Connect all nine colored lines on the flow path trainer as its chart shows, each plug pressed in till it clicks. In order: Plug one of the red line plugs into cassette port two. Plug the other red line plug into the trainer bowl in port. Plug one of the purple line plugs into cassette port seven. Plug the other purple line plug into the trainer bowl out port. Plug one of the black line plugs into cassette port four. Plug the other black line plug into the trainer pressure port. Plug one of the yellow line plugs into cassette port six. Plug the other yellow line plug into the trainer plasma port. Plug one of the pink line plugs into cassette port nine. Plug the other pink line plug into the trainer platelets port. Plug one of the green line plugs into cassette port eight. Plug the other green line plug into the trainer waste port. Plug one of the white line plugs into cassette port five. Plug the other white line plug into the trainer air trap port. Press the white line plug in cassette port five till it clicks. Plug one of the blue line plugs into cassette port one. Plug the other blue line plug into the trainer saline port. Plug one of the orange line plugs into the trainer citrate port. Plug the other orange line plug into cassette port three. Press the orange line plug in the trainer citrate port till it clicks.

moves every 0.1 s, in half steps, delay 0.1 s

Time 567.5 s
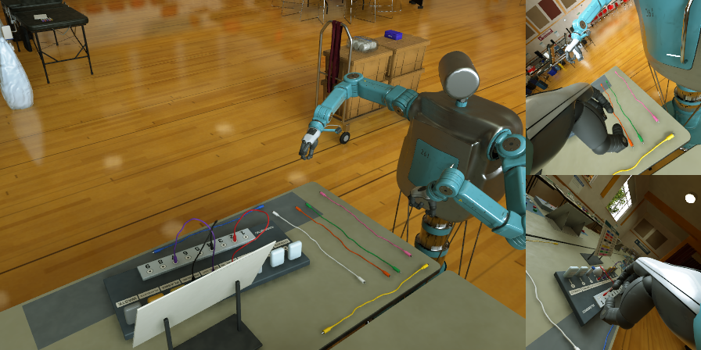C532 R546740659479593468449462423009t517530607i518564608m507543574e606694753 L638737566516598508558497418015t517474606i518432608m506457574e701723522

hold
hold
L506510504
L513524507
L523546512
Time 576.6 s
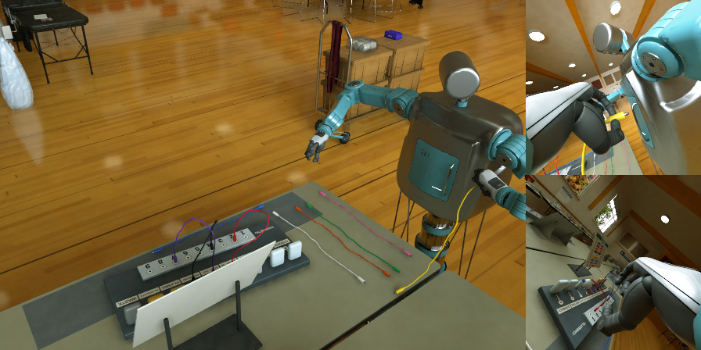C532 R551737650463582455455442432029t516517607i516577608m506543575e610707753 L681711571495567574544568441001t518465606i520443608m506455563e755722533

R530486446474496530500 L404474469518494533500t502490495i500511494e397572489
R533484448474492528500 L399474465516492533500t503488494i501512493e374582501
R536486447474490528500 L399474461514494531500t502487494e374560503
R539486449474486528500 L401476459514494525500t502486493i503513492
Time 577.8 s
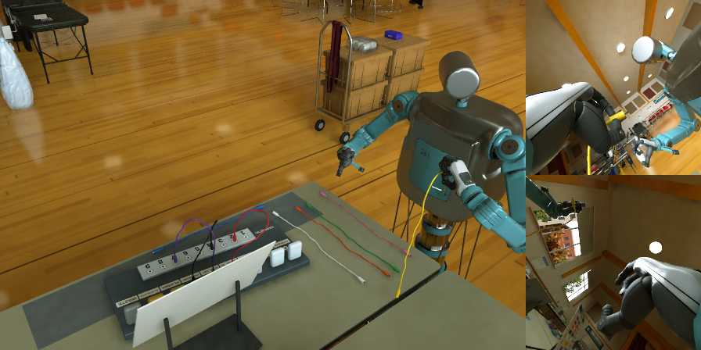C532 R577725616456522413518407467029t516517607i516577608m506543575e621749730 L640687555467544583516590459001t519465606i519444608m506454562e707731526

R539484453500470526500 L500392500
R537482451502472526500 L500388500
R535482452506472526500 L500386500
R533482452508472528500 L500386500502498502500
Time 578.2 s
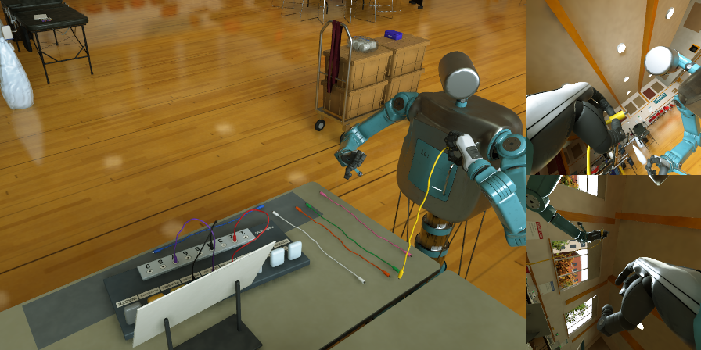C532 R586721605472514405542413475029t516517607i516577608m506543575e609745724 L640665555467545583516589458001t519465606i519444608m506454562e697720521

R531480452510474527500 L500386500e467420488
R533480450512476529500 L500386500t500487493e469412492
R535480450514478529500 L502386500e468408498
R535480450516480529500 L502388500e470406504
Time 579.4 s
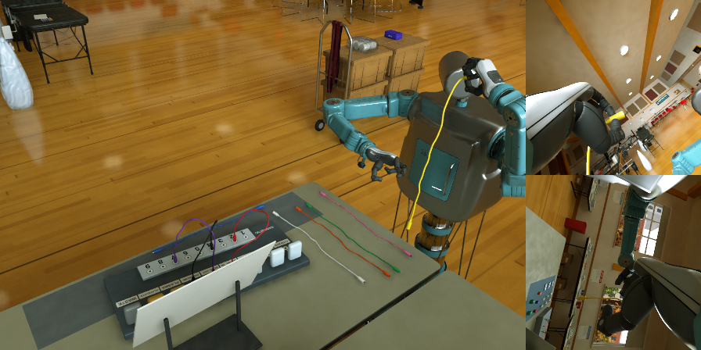C532 R609710573491536407592468478029t516517607i516577608m506543575e576697692 L640613555466544583516590459001t519465606i519444608m506454562e682677522

R537480455516508531500
R531484460514508529500
R522488470509506521500
R513492483507504514500
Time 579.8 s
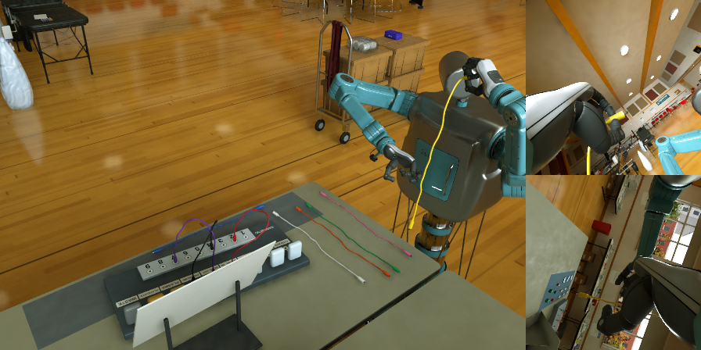C532 R616706565478542412595490472029t516517607i516577608m506543575e581666677 L640613555466544583516590459001t519465606i519444608m506454562e682677522

R505496492
R502498498500502504500
Lt500487494i503514491
R502498500500500500500
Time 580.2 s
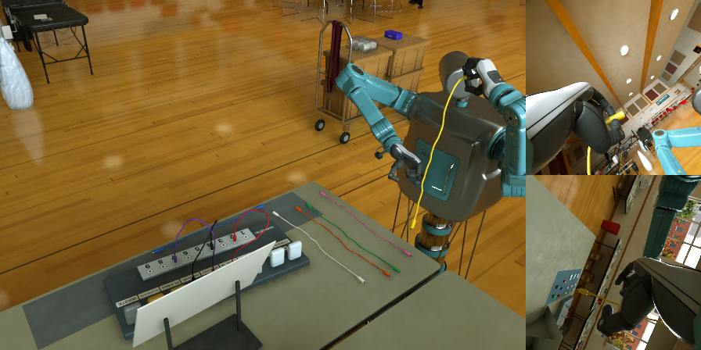C532 R618705561472543414595500469029t516517607i516577608m506543575e586657672 L640613555466544583516590459001t519465606i519444608m506454562e682677522

hold
R500500500
hold
hold
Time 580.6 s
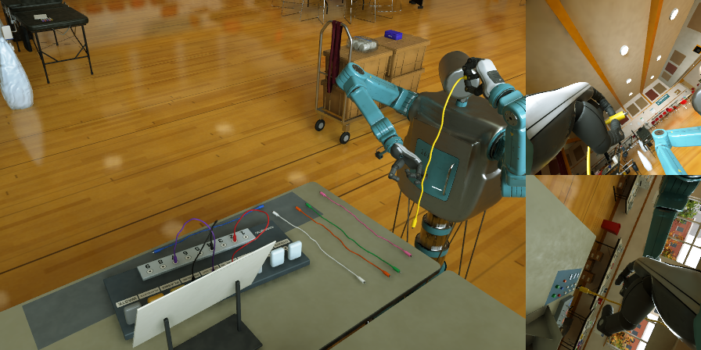C532 R618705561472543414595500469029t516517607i516577608m506543575e586657672 L640613555466544583516590459001t518465606i519444608m506454562e682677522

hold
hold
hold
hold
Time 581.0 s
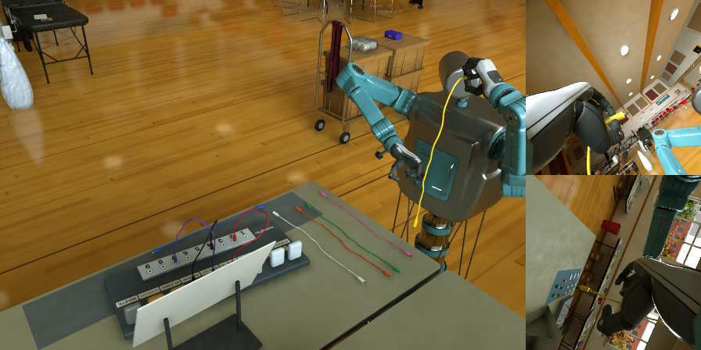C532 R618705561472543414595500469029t516517607i516577608m506543575e586657672 L640613555466544583516590459001t518465606i519444608m506454562e682677522

Re496506502
hold
Re494510502
hold
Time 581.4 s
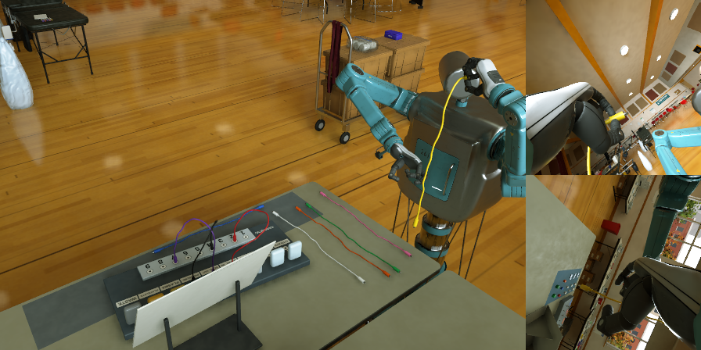C532 R618705562472543414595500469029t516517607i516577608m506543575e586657673 L640613555466544583516590459001t518465606i519444608m506454562e682677522

hold
Re496506502
hold
Re494512502
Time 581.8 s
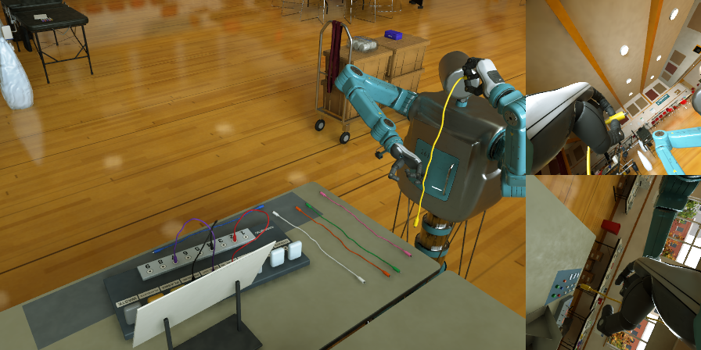C532 R618705562472543414595500469029t516517607i516577608m506543575e585659673 L640613555466544583516590459001t518465606i519444608m506454562e682677522

hold
Re494512502
hold
R500500500e490520503
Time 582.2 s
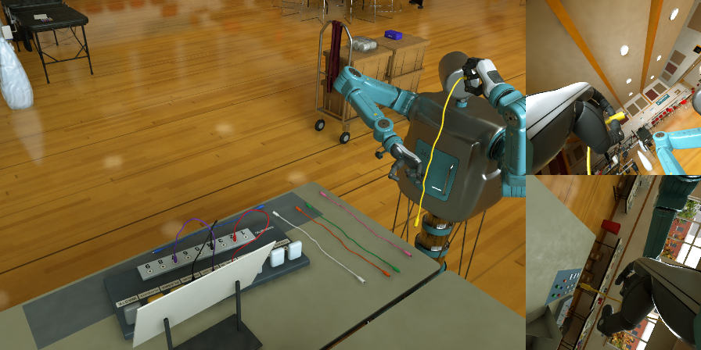C532 R618705562472543414595500468029t516517607i516577608m506543575e584661673 L640613555466544583516590459001t518465606i519444608m506454562e682677522

Re488526503
Re484540503
Re480554505
Re478574503
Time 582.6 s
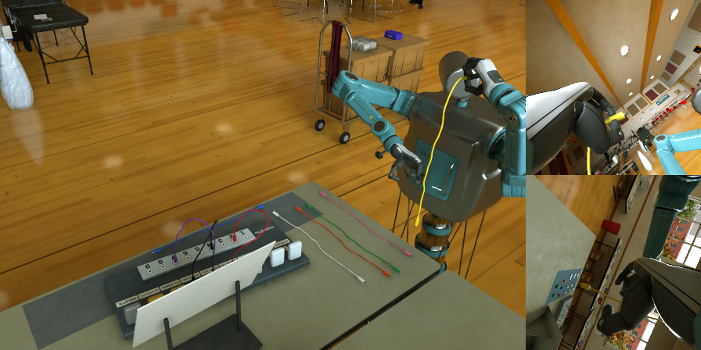C532 R618705562472543414595500469029t516517607i516577608m506543575e582666674 L640613555466544583516590459001t518465606i519444608m506454562e682677522

Re482578501
hold
hold
hold
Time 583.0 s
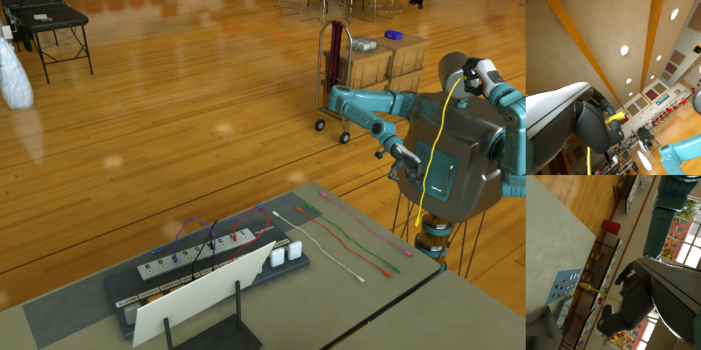C532 R618705562472543414595500469029t516517607i516577608m506543575e579679674 L640613555466544583516590459001t518465606i519444608m506454562e682677522

hold
hold
hold
hold
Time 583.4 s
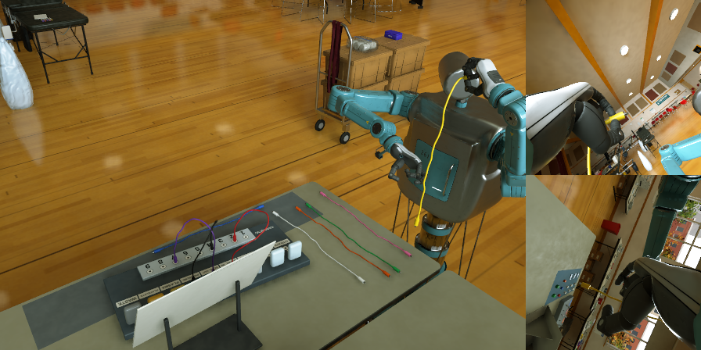C532 R618705562472543414595500469029t516517607i516577608m506543575e579679674 L640613555466544583516590459001t518465606i519444608m506454562e682677522

hold
hold
hold
hold
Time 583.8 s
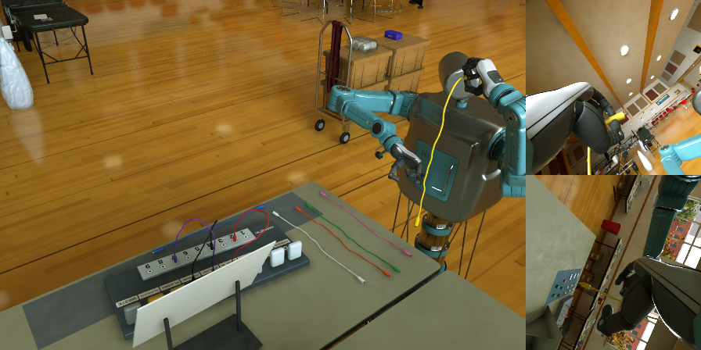C532 R618705562472543414595500469029t516517607i516577608m506543575e579679674 L640613555466544583516590459001t518465606i519444608m506454562e682677522

hold
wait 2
R504508494
R507520485
R512536473
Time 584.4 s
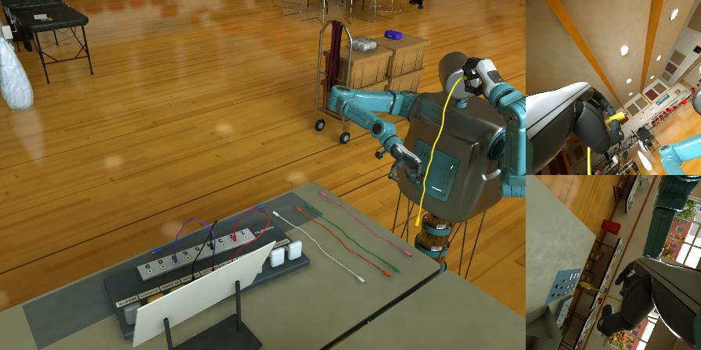C532 R618705561472543414595500469029t516517607i516577608m506543575e579679673 L640613555466544583516590459001t517465606i519444608m506454562e682677522

R517548463
R521554456
R519554459
R514542469
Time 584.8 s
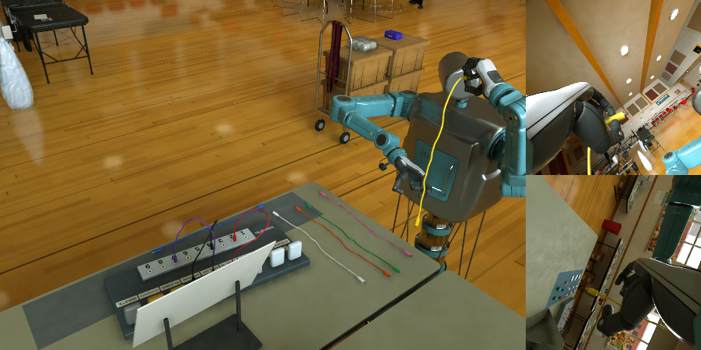C532 R622715554472543414595500469029t516517607i516577608m506543575e580688665 L640613555466544583516590459001t517465606i519444608m506454562e682677522

R511526481
R505512492
hold
hold
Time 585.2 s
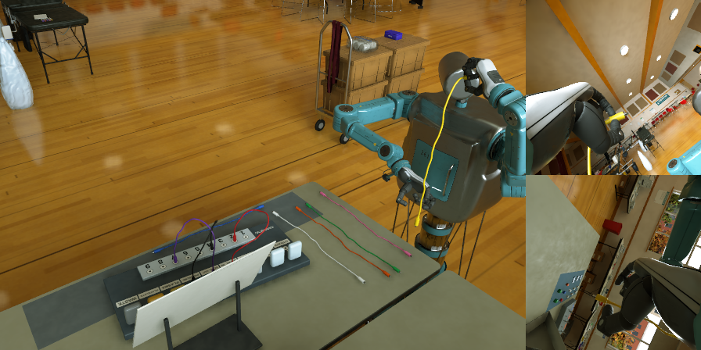C532 R624721549472543414595500469029t516517607i516577608m506543575e582694660 L640613555466544583516590459001t517465606i519444608m506454562e682677522

R500500500
hold
R500500498
R497504486
R492510472
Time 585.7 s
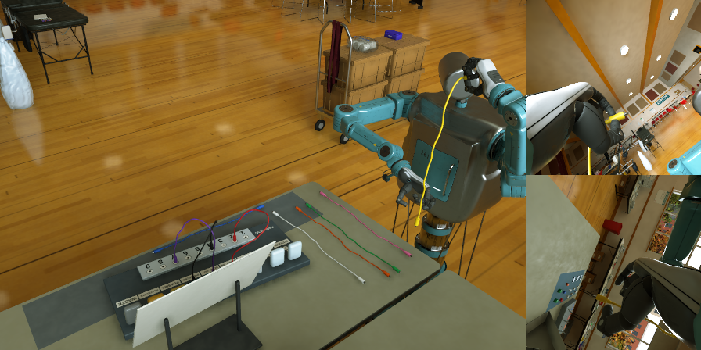C532 R624721549472543414595500469029t516517607i516577608m506543575e582694660 L640613555466544583516590459001t517465606i519444608m506454562e682677522

R489512461
R487512455
R485508457
R485504461t500502500i500497500e522472466
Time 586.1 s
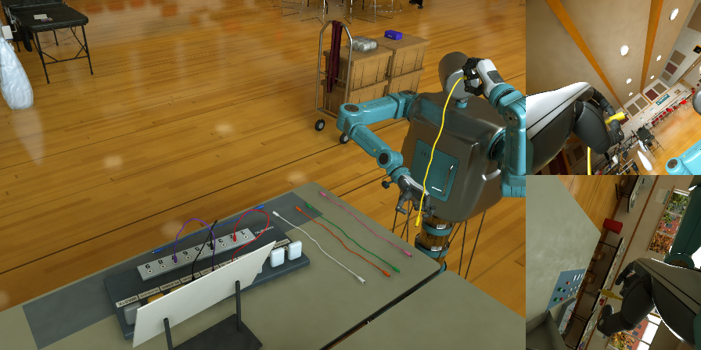C532 R622724540472543414595500469029t516517607i516577608m506543575e585690654 L640613555466544583516590459001t517465606i519444608m506454562e682677522

R488502469i500498499m500500499e516494475
R493502478t500504499i500496498m500500498e511504483
R495502488t501501500i500499500m499500500
Rt500502500i500498500m499500500
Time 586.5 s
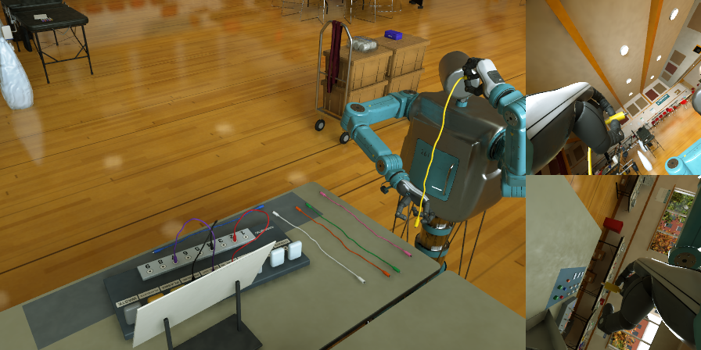C532 R620724535472543414595500469025t516519606i517574607m507543574e589687649 L640613555466544583516590459001t517465606i519444608m506454562e682677522

Ri500500501m500500501
Rt500501500i500498500
hold
Rt501504500i500495500
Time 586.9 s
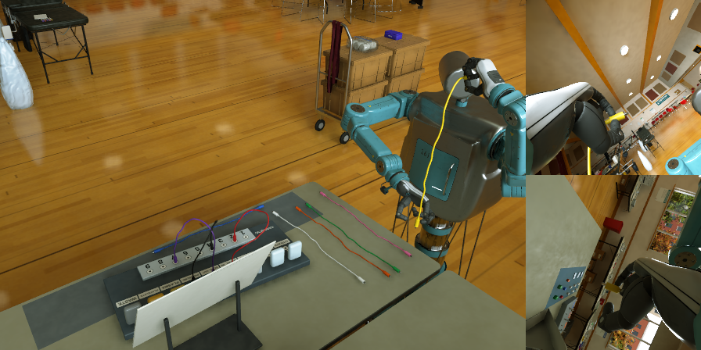C532 R620724534472543414595500469022t516521606i517572607m506543574e589688649 L640613555466544583516590459001t517465606i519444608m506454562e682677522

Rt501505500i501495500
Ri501495500
Ri501495500
Rt500502500i500495500
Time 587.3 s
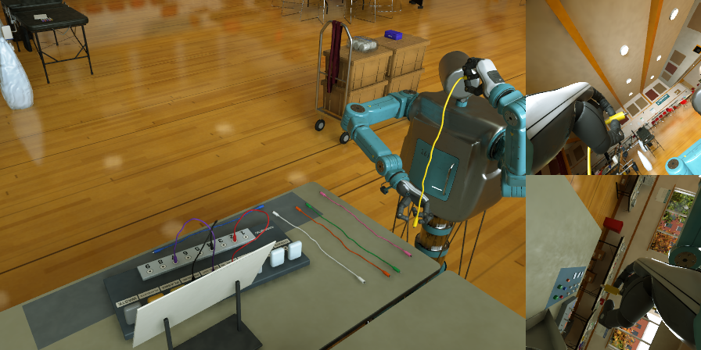C532 R620724534472543414595500469015t517525606i517567607m506543574e589688649 L640613555466544583516590459001t517465606i519444608m506454562e682677522

Rt500502500i500495500
Rt500503500i500495500
Rt501504500i501495500
Rt501504500i501495500
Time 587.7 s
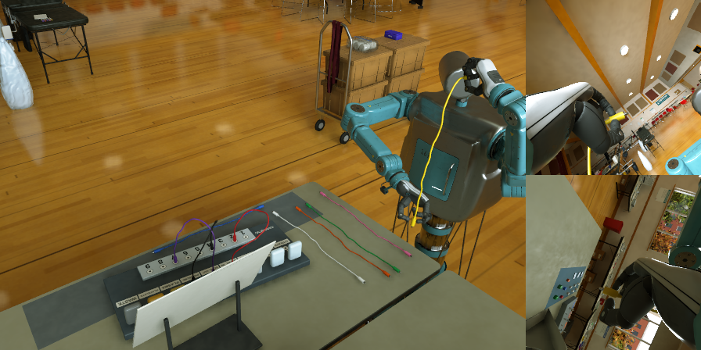C532 R620724534472543414595500469009t517528607i518561608m506543574e589688649 L640613555466544583516590459001t517465606i519444608m506454562e682677522

Rt500504500i500495500
Rt500504500i500495500
Rt500500499i500499499
Rt500501498i500498498m500500499
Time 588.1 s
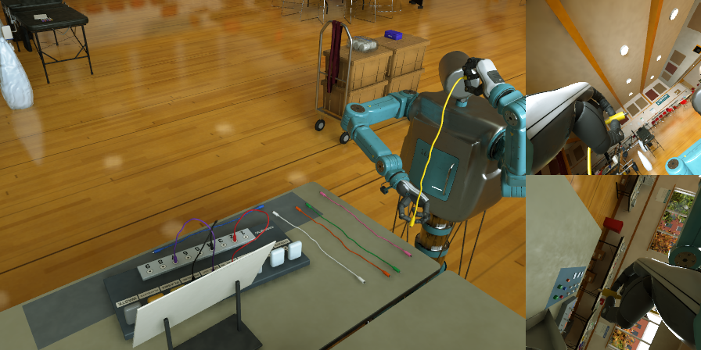C532 R620724534472543414595500469003t517532607i518556609m506543574e589688649 L640613555466544583516590459001t517465606i519444608m506454562e682677522

Rt501504497i501496497m500500497
Rt501505498
Rt500505498i501494497m500500497
Rm500500497
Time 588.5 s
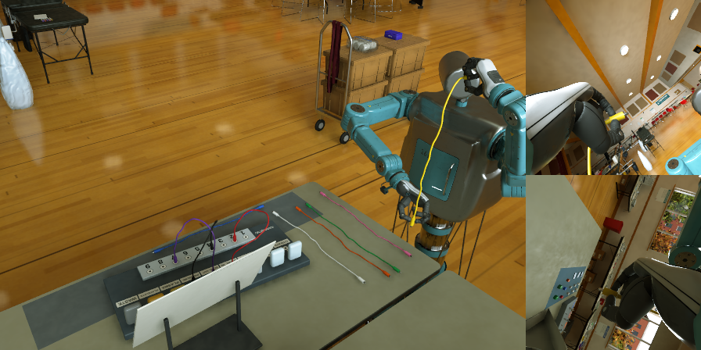C532 R620724534472543414595500469002t518533606i519556607m506543572e589688649 L640613555466544583516590459001t517465606i519444608m506454562e682677522

Rm500500497 Lt502487494i503514490
Rm500500497
hold
Rm500500497
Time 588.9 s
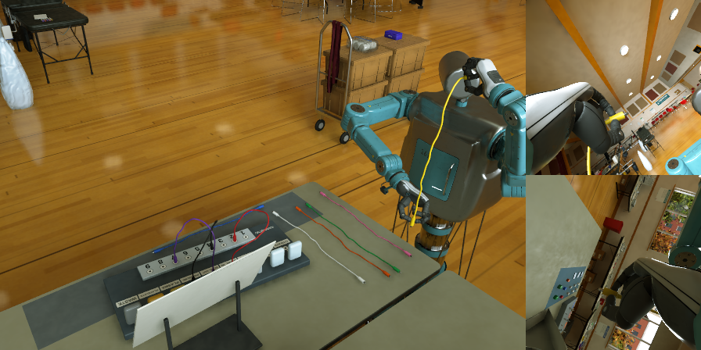C532 R620724534472543414595500469001t518534606i519556607m506543568e589688649 L640613555466544583516590459001t518465606i519444608m506454562e682677522

hold
Rm500500497
hold
hold
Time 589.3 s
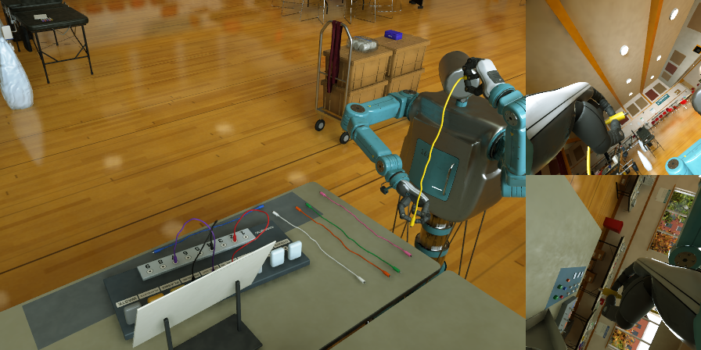C532 R620724534472543414595500469001t518534606i519556607m506543565e589688649 L640613555466544583516590459001t518465606i519444607m506454562e682677522

Rm500501499
B499497501
B499492503
B498486506
B497481508
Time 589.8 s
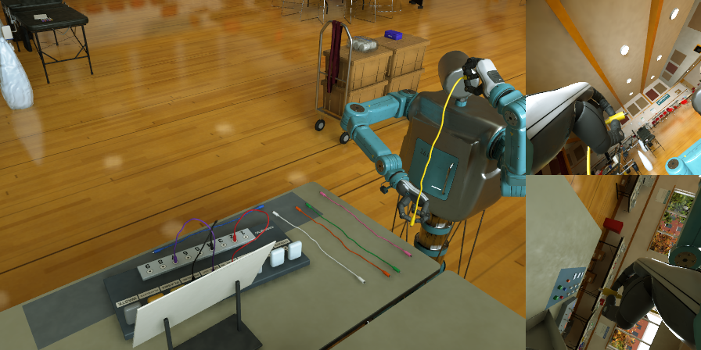C532 R620724536472543414595500469002t518534606i519556607m506544563e588688650 L640613556466543583516590460001t518465606i519444607m506454562e682677523

B495475511
B494469513
B494464515
B493459517
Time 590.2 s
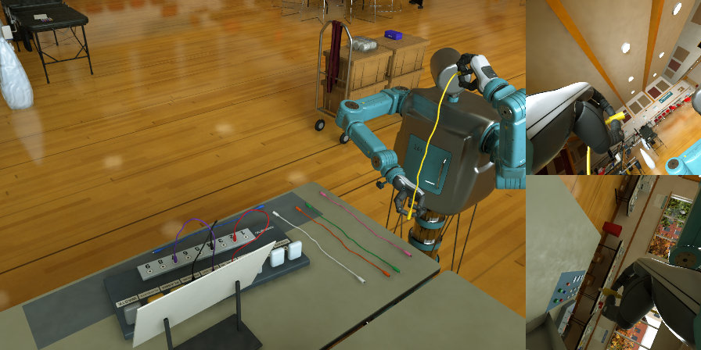C532 R619724543475543413596500472002t518534606i519556607m506544563e584687656 L639613564463543582517590460001t518465606i519444607m506454562e682677533

B493454520
B492450522
R500500502 B491446523
B490442524
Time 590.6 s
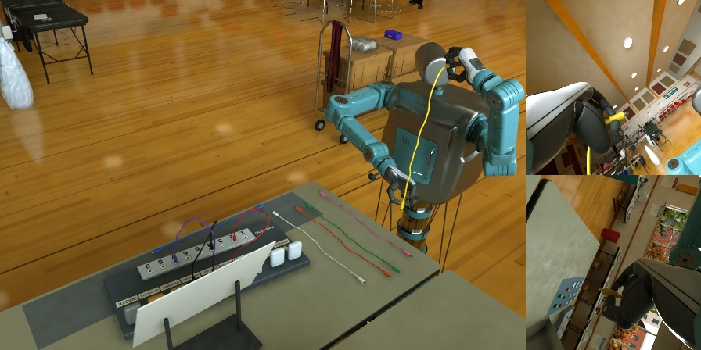C532 R617724559481543412598500479002t518534606i519556607m506544563e576687668 L635613582458543579520590461001t518465606i519444607m506454562e681677551

B490439526
B490436527
B490433528
B490431529
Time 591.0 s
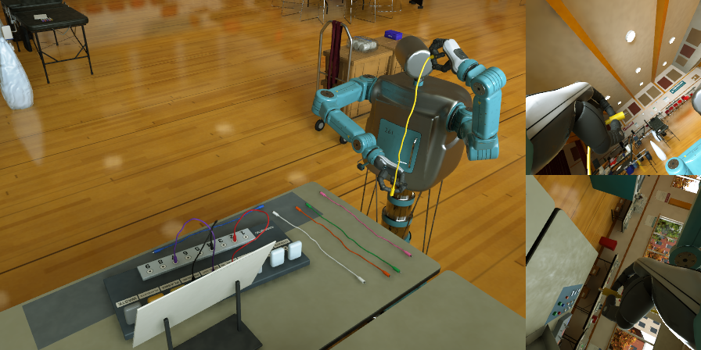C532 R614724576487543411599500485002t518534606i519556607m506544563e564687684 L631613600452543576523590463001t518465606i519444607m506454562e678677575

B489430530
B489429531
B489428531
B489427530
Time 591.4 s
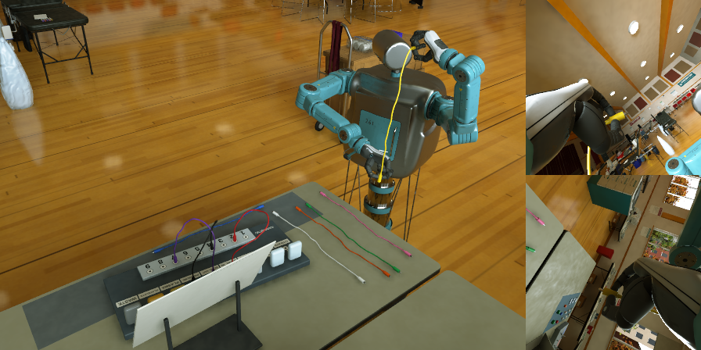C532 R607724601496543410600500496002t518534606i519556607m506544563e549687700 L621613626445543571526590465001t518465606i519444607m506454562e672677602

B489428530
B489429530
B489430530
B489432529
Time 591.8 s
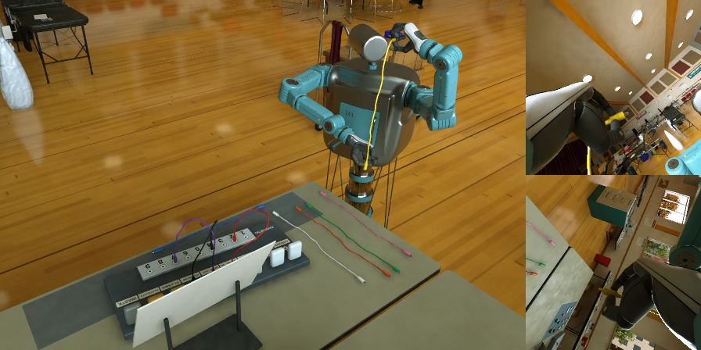C532 R599724622504543410600500505002t518534606i519556607m506544563e531687716 L610613649438544566529590468001t518465606i519444607m506454562e663677630

B489434528
B490437527
B491440525
B491444524
